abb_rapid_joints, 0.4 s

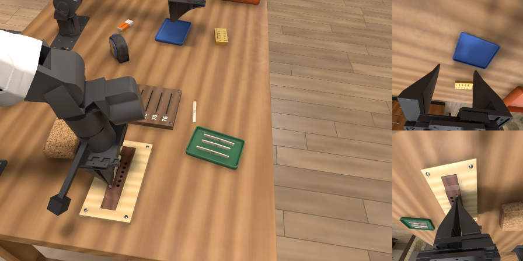R joints 16 -1 124 48 84 -70, 332 -247 38, 12 15 -98, -99 7 -11, 2. L joints 2 24 78 77 91 -1, 400 293 111, 2 2 -100, 4 100 2, 75. Camera 488 -528 563, 1 64 -77, 100 7 7
T_ROB_R: MoveAbsJ [15.7,-1.3,124.4,48.0,83.8,-70.4], vmax, fine, tool0;
T_ROB_R: g_MoveTo 1.7;
T_ROB_L: MoveAbsJ [1.9,23.6,78.0,77.1,91.3,-0.5], vmax, fine, tool0;
T_ROB_L: g_MoveTo 75.0;

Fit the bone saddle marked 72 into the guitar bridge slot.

T_ROB_R: MoveAbsJ [14.9,0.9,122.1,50.3,82.5,-71.3], vmax, fine, tool0;
T_ROB_R: g_MoveTo 0.0;
